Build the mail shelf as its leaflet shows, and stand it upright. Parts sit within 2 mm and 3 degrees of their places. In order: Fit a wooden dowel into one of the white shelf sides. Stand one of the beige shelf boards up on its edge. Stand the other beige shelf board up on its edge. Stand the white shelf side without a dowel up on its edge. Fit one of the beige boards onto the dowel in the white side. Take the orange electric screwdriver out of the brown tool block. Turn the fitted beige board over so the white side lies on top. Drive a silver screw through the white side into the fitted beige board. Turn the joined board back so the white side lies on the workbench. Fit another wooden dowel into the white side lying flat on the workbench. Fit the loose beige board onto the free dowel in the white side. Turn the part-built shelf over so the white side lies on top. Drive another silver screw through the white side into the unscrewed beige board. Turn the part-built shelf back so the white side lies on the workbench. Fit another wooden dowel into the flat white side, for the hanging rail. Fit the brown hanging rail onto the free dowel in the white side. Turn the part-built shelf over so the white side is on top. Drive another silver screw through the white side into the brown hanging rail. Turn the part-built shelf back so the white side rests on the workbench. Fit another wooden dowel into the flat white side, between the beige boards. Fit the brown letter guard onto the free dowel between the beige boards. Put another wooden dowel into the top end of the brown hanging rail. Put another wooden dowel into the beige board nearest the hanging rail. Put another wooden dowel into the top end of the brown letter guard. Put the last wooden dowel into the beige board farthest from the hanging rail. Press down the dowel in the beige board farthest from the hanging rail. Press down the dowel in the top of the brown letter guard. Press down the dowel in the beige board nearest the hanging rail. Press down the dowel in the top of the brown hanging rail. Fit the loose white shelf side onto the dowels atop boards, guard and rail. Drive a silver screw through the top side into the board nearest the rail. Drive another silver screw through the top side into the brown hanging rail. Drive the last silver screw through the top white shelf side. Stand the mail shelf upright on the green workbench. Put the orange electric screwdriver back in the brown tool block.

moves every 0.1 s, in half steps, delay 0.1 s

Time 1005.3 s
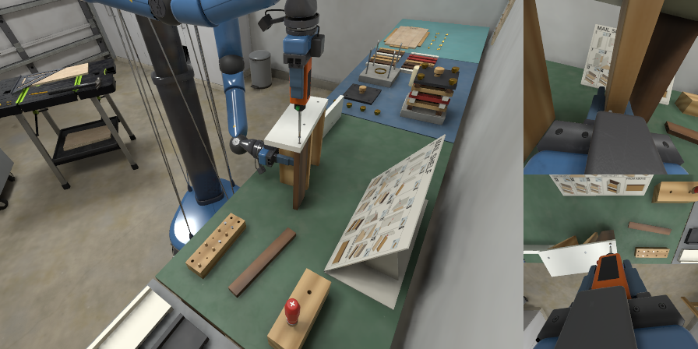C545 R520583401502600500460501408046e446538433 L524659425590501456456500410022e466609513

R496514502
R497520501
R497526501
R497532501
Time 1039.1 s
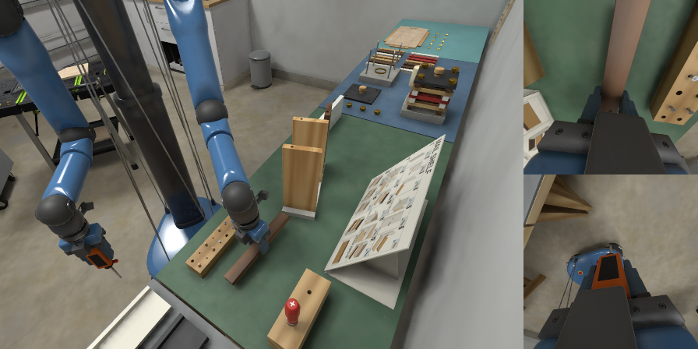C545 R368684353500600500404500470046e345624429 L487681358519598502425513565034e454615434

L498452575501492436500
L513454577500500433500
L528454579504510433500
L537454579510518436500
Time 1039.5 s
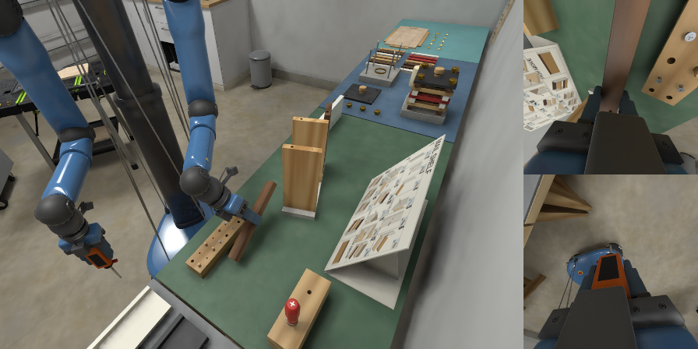C545 R368684353500600500404500470046e345624429 L485671375562578505436547561034e445622452

L543456581518526441500
L547456583525530445500
L548456581532532449500
L546458576537530452500
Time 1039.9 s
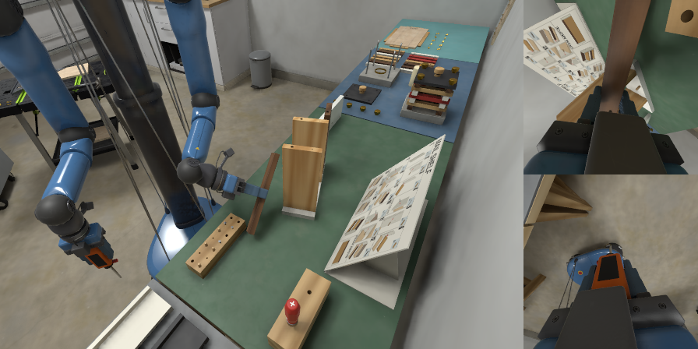C545 R368684353500600500404500470046e345624429 L495661393590543498474559576034e444624474

L545458570541528457500
L542460566547528460500
L541464556549526464500
L544468544548524465500
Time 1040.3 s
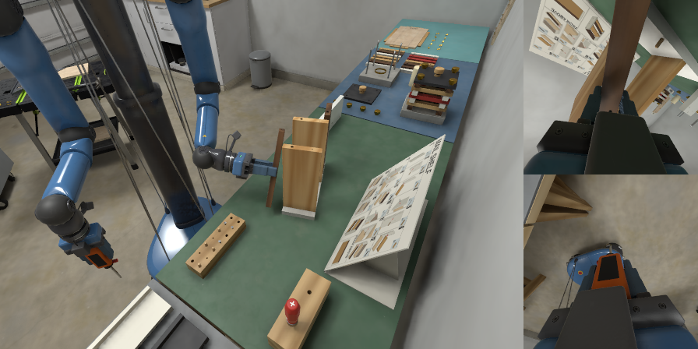C545 R368684353500600500404500470046e345624429 L505652409598514484510534593034e442621495

L547478523539518472500
L546490501524514482500
L533496491512508491500
L515498495
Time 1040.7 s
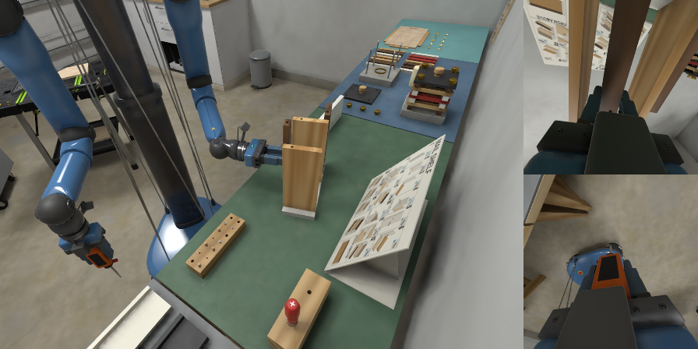C545 R368684353500600500404500470046e345624429 L515647414596500472528502596034e433619501

hold
hold
hold
hold
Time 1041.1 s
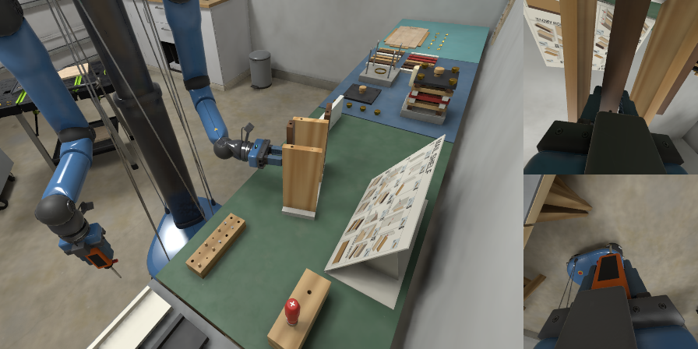C545 R368684353500600500404500470046e345624429 L517647413596500471529500596034e432619500

L500508500
L499518502
L499518502
L500516500
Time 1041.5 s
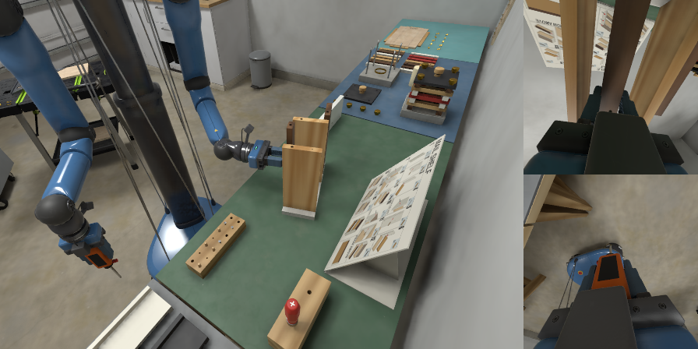C545 R368684353500600500404500470046e345624429 L517648414596500471529500596034e432619499

L500514500
L499514502
hold
hold
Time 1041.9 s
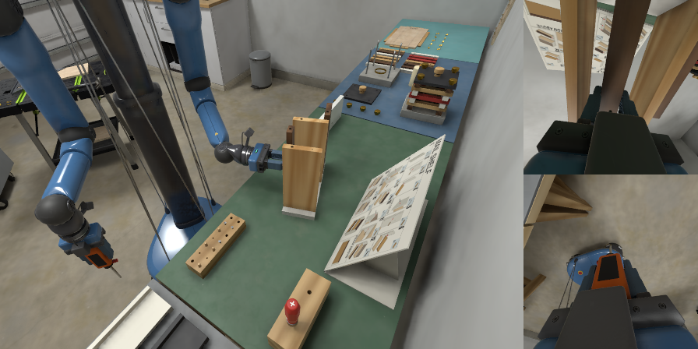C545 R368684353500600500404500470046e345624429 L517651414596500471529500596034e433619498

hold
L502514501499500502500
L502524501
L500528500
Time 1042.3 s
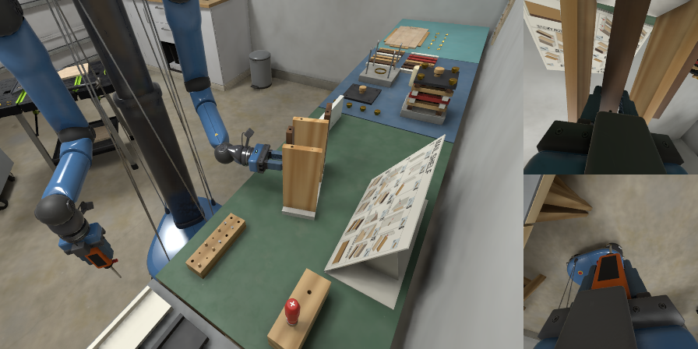C545 R368684353500600500404500470046e345624429 L517652414596499471529500596034e433620498

L500534500
L502538501
L502540501
L500538500
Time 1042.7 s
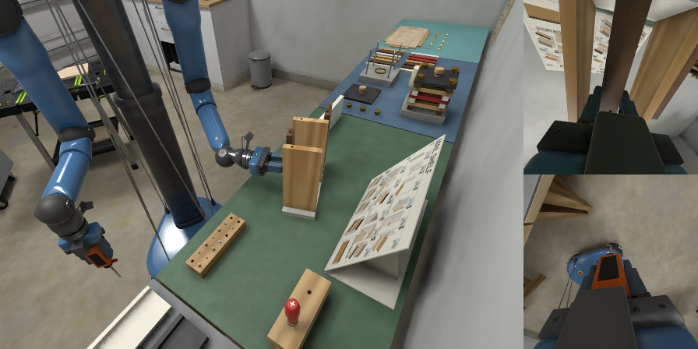C545 R368684353500600500404500470046e345624429 L517654414596497472528500596035e434620496

hold
hold
L500524500502502508500
L500516500501502505500
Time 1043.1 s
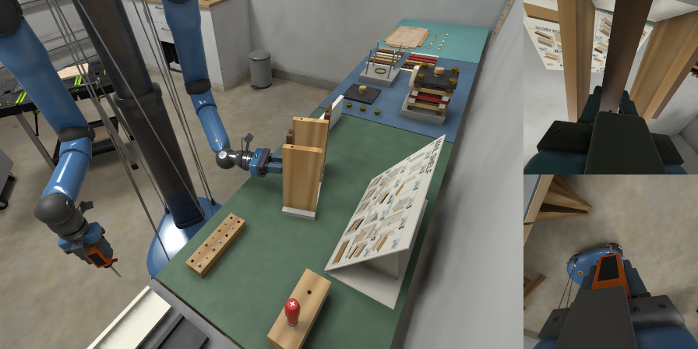C545 R368684353500600500405500470046e345624429 L517655414596495472528500596034e434621495

L500508500501500503500
L500502500500500500517
L500500500
hold
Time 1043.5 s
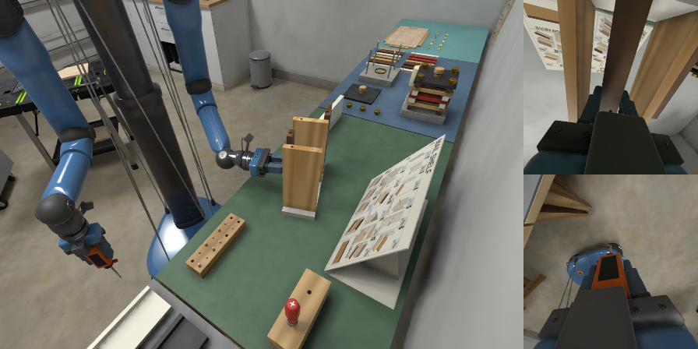C545 R368684353500600500404500470046e345624429 L517655414596495472528500596034e434621496

hold
hold
hold
hold
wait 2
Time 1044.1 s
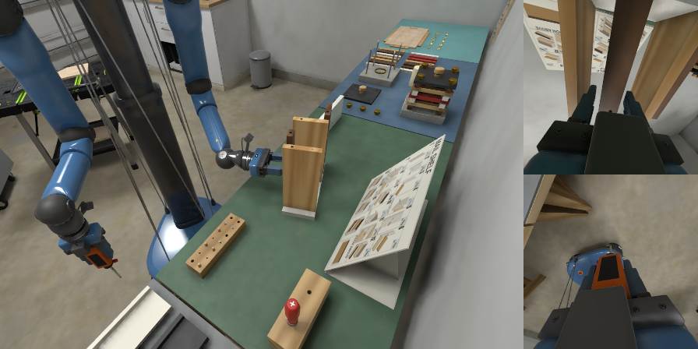C545 R368684353500600500404500470046e345624429 L517655414596495472528500596051e434620496

L499502502
hold
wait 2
L470502508499500502500
L444504516497498505500
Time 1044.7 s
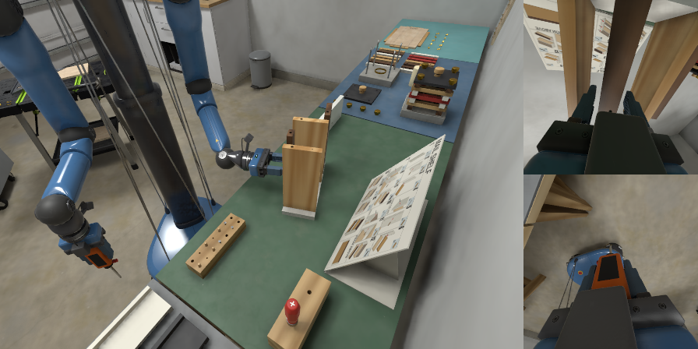C545 R368684353500600500404500470046e345624429 L517655414596495472528500596051e434620496

L455512513490486522500
L476520505481474540500
L486524496481466549500
L487524495483464553500
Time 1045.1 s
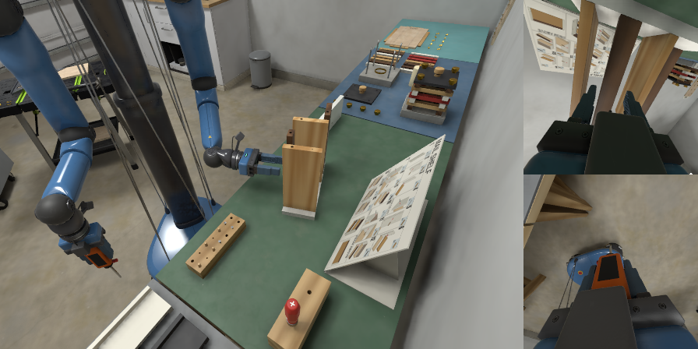C545 R368684353500600500404500470046e345624429 L508657416598505479521509597051e440620499

L483524490484466555500
L475524483486470556500
L466522471486472556500
L459522460485476558500
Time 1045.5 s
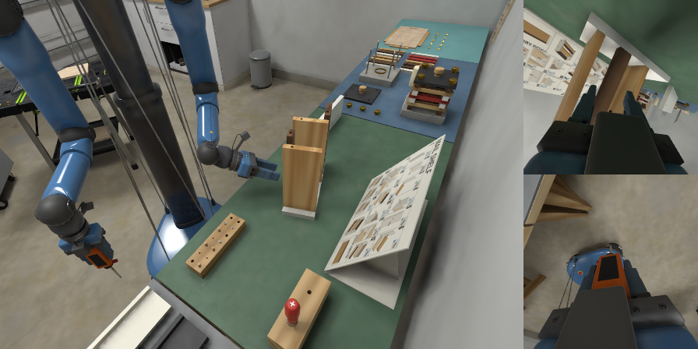C545 R368684353500600500404500470046e345624429 L503663413588548502484524596051e441622490

L452520447484480560500
L445518435483482562500
L439516425483484562500
L437514421483484562500
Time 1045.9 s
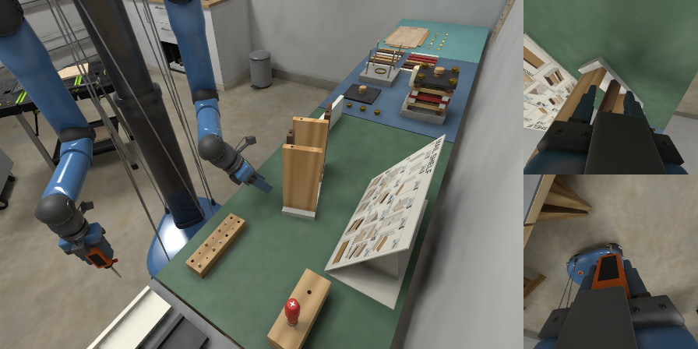C545 R368684353500600500404500470046e345624429 L493668402557582506458522588051e443624476

L438510424484486563500
L444506430486488559500
L456504449488490549500
L471502467491492534500
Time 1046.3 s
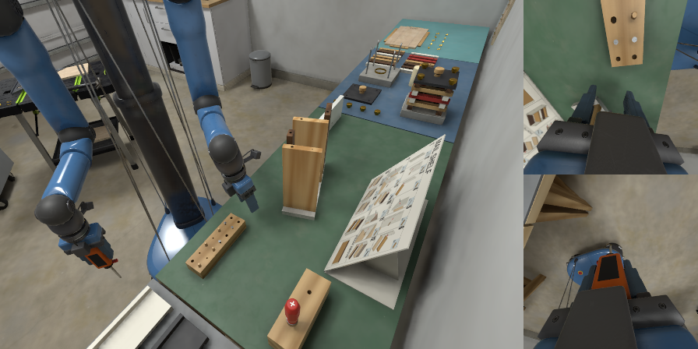C545 R368684353500600500404500470046e345624429 L481670387519598500443511581051e447623461

L484500484496496519500
L495500497499498506500
hold
hold
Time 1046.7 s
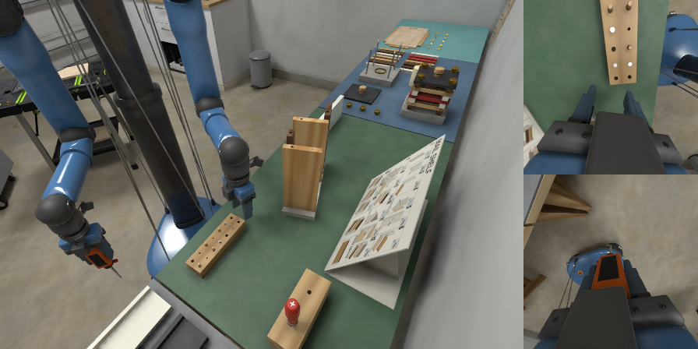C545 R368684353500600500404500470046e345624429 L475670380498600496437502578051e449623457

L500498500
R500488500e500490500 L500490500e499490502
R500472500e500474500 L500474500e499474502
R499456502e500462500 L499460502e499462502
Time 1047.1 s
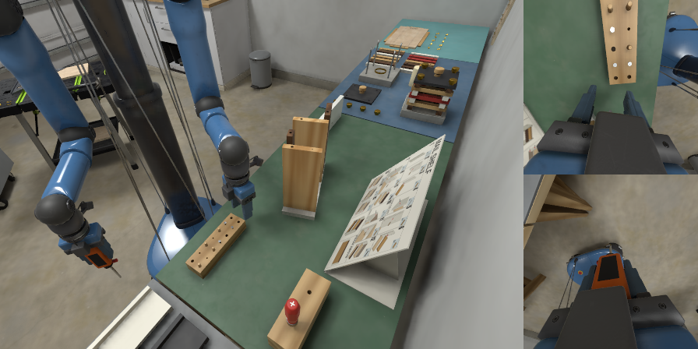C545 R368684353500600500404500470046e345623429 L475670380498600496437502578051e449622457

R499450502e500458500 L499452502e500460500
R499450502e500460500 L499450502e500460500
R500456500e500460500 L502458501e500460500
R500468500e500460500 L502472501e499460502
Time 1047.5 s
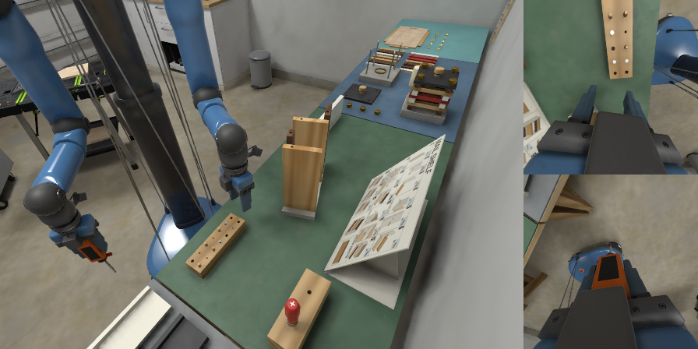C545 R368674353500600500404500470046e345615429 L475660380498600496437502578051e449613457

Re500474500 L500488500e498476503
hold
hold
hold
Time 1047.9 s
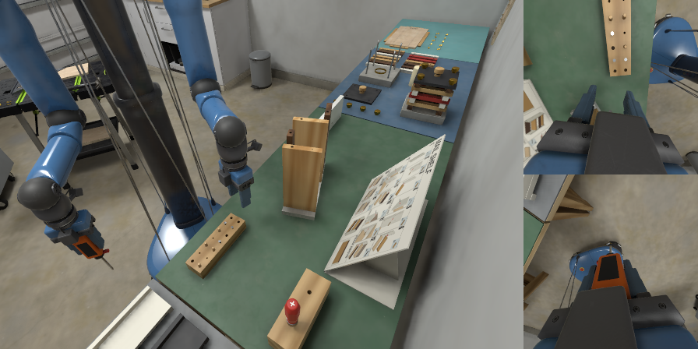C545 R368669353500600500404500470046e345609429 L475656381498600496437502578051e449608457

hold
R502496501 L484514491489494510469
L464530482479488520500
L451542476472484528500
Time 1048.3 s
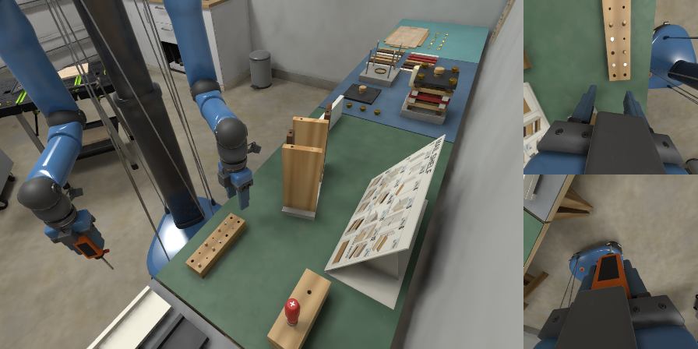C545 R368669353500600500404500470046e345609429 L473658379493599490435502576051e449608458

L445548470467480532500
L441548470465478533500
L444544472467478532500
L458534478475480527500
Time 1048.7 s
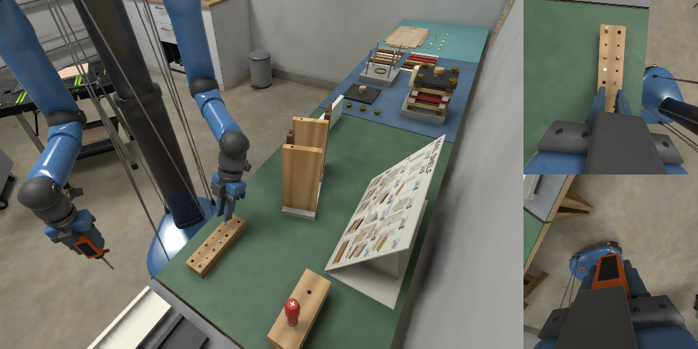C545 R368669353500600500404500470046e345609429 L462667373476592468425503566020e446609466

L471522486482486519500
L485510494490492508500
L497502498
hold
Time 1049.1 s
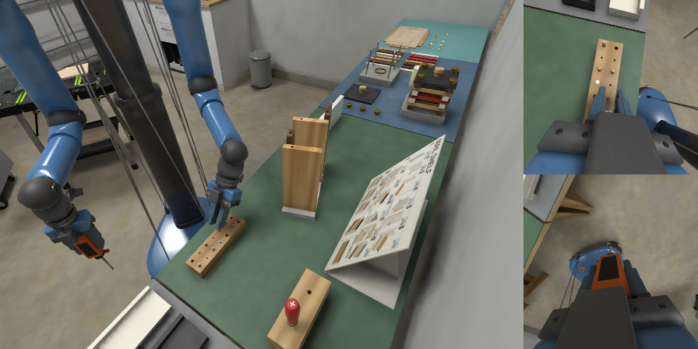C545 R368669353500600500404500470046e345609429 L455673370468582453418500557020e444609470

hold
L500516500497500501500
L498534499
L500534500
L500524500
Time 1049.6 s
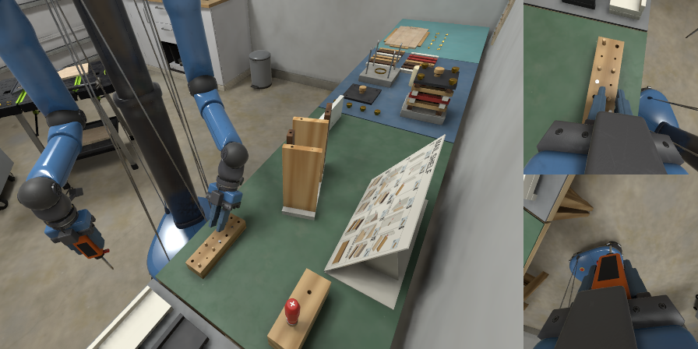C545 R368669353500600500404500470046e345609429 L455676370467581452418500557020e444609469

L499512502
hold
hold
L502500501500500500480
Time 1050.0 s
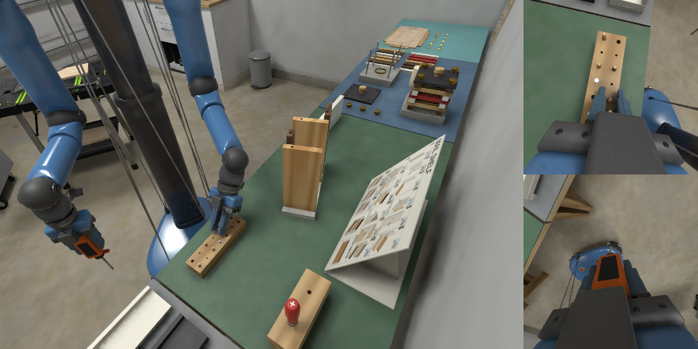C545 R368669353500600500404500470046e345609429 L455680370467581452418500557020e445609469

hold
hold
hold
hold
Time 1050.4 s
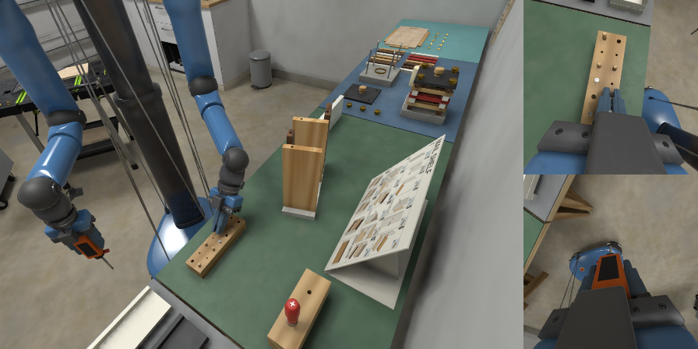C545 R368669353500600500404500470046e345609429 L455680370467581452418500557006e445609469

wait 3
L499478502
L502454501
L513440501501498503500
L530430504498496503500
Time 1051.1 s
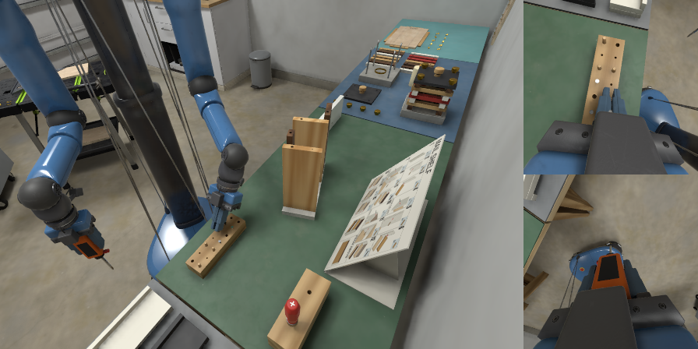C545 R368669353500600500404500470046e345609429 L455677370467581452418501557006e444609470

L553420505494490506500
L568414507490486508500
L571412509487484506500
L572410512485480505500
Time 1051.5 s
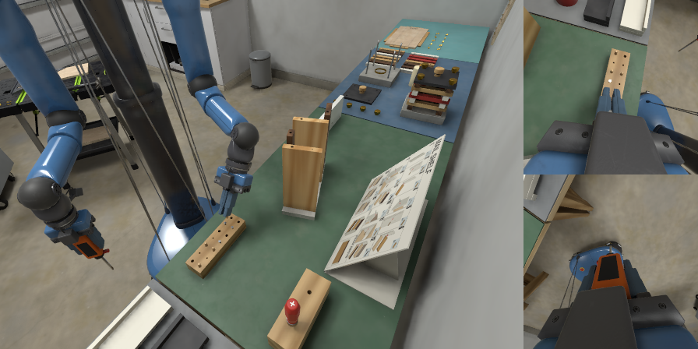C545 R368669353500600500404500470046e345609429 L466658371467578446414499551006e444609471

L571408518485478505500
L569410524485478503500
L568412530486478501500
L569414536487476502500
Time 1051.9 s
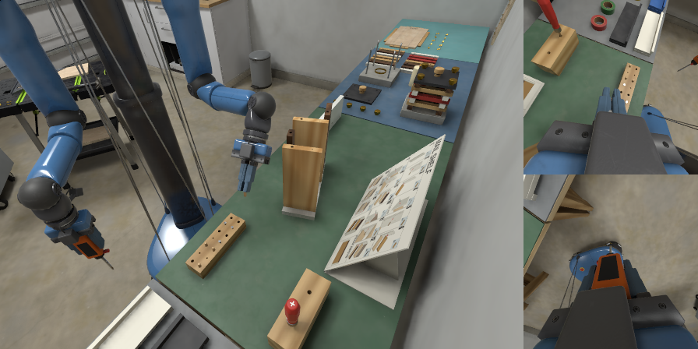C545 R368669353500600500404500470046e345609429 L480640374473571435408501538006e443609472

L572418544487474502500
L574424552490472501500
L574434560494468499500
L577442566498466499500
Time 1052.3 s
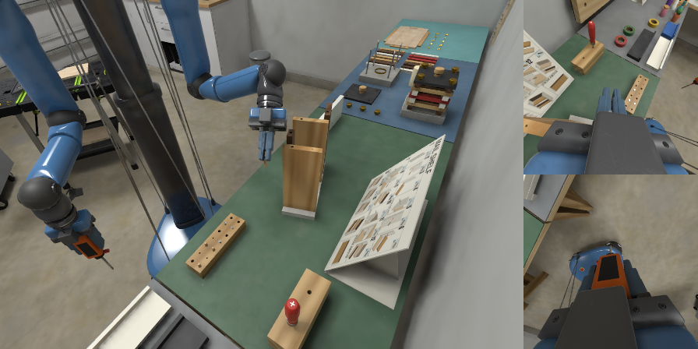C545 R368669353500600500404500470046e345609429 L496621383486564424402502520006e443609472

L580456572502464501500
L584468579505464503500
L586482583509462505500
L586496587513460505500
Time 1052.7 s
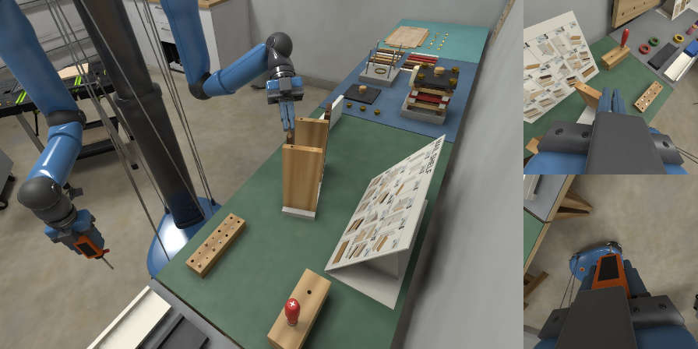C545 R368669353500600500404500470046e345609429 L513609399506563423400502494006e445609471

L585506589517462507500
L582512590518462508500
L581516591520462509500
L577518587522466510500
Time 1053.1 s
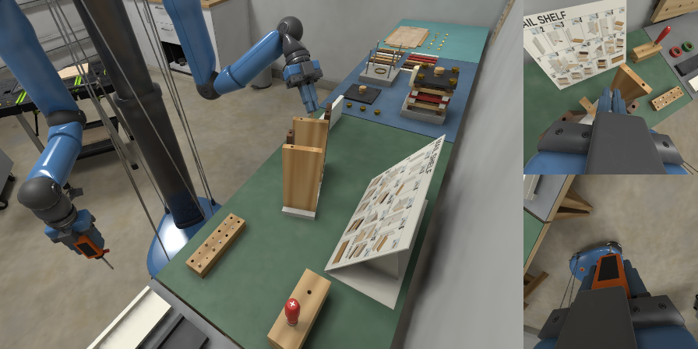C545 R368669353500600500404500470046e345609429 L532608418524571434406499466006e452609470

L561516570518474508500
L543512549513480505500
L523506525508488502500
hold
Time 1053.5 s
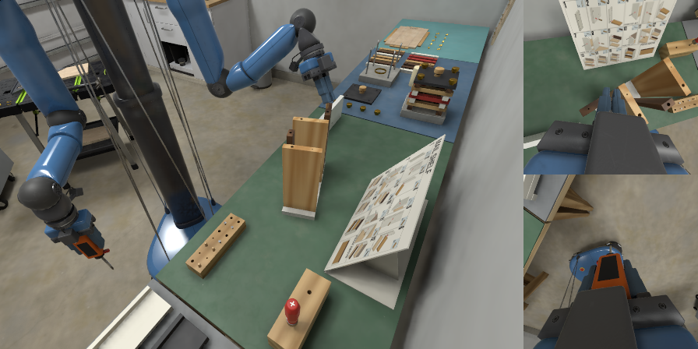C545 R369669353500600500404500470046e345609429 L547612436533581451417499444006e461608470

hold
hold
hold
hold
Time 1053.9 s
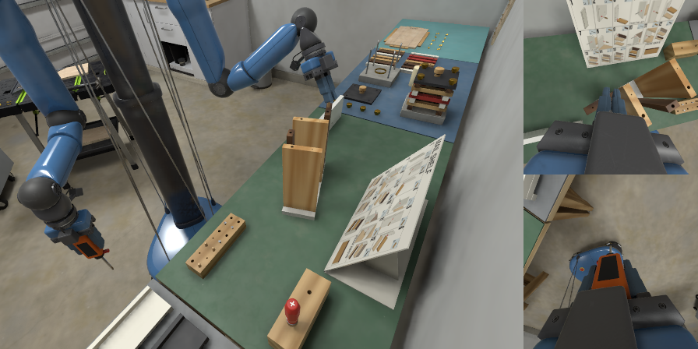C545 R368669353500600500404500470046e345609429 L548612437533582453418500442006e461607470

L500502500
hold
L500500500
hold
hold
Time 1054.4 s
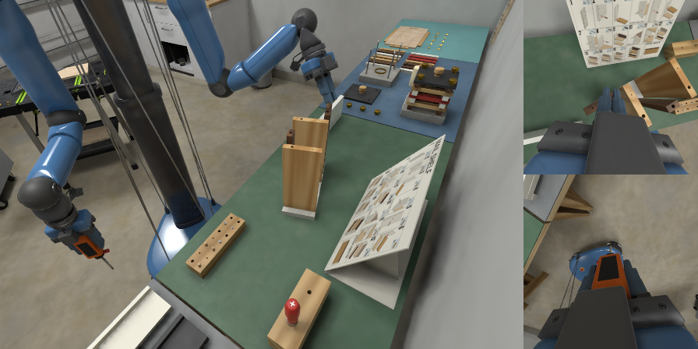C545 R368669353500600500404500470046e345609429 L548612436533582453418500442006e461607470

L501508503
L501518505
L500518504
L501514503
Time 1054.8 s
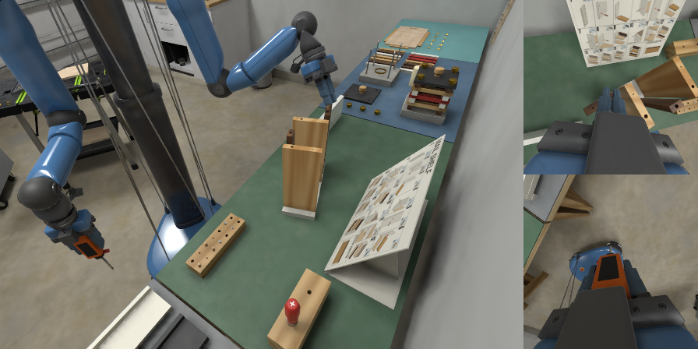C545 R368669353500600500404500470046e345609429 L548614437533582453418500442006e460608470

L499512502
L500512500
L500508500
hold
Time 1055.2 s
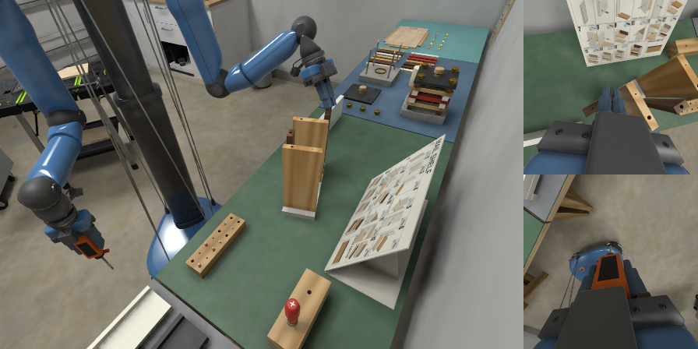C545 R368669353500600500404500470046e345609429 L548617437533582453418500442006e459608470

hold
L500512500
L500520500
L499524502
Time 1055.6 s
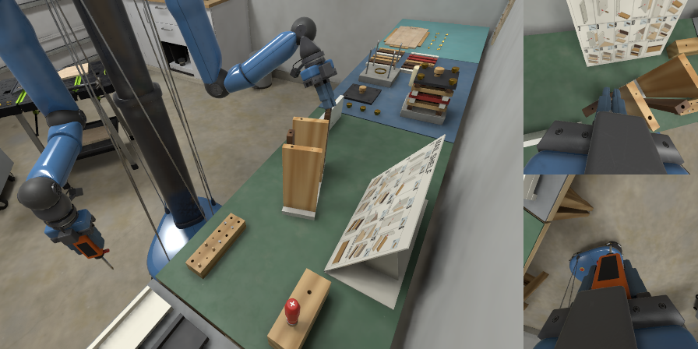C545 R368669353500600500404500470046e345609429 L548618437534582453418501442006e458608471

L499528502
L500526500
hold
hold
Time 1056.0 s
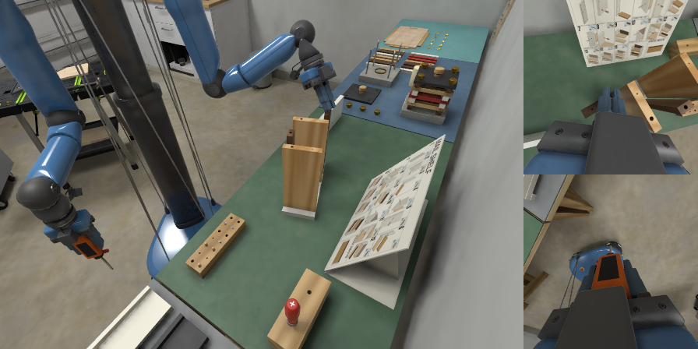C545 R368669353500600500404500470046e345609429 L548619437535581452418501442006e457608471

L500510500501500503500
L499500502500500500514
hold
L499498502
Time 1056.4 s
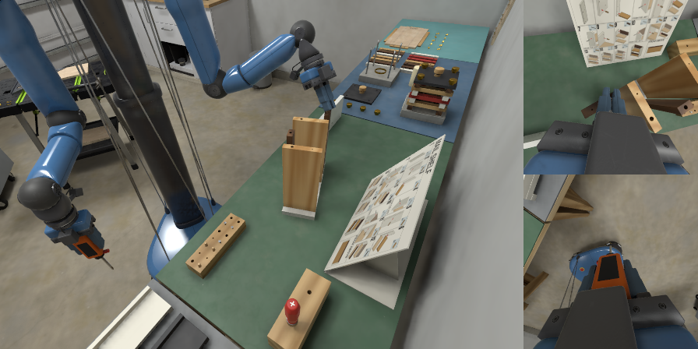C545 R368669353500600500404500470046e345609429 L548620437535581452418501442006e457608471

hold
hold
hold
R500498500
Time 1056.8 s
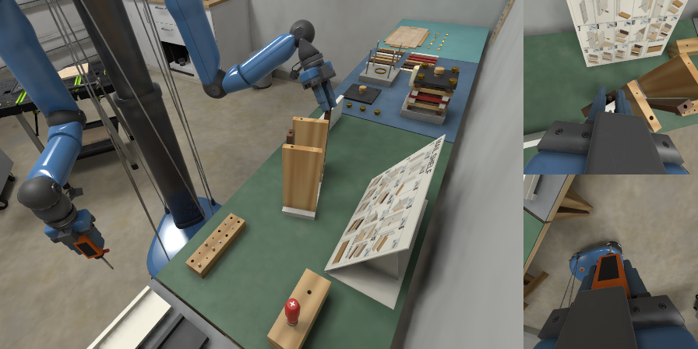C545 R368669353500600500404500470046e345609429 L548619437535581452418501442020e456608471

hold
hold
L496472495
L488446484
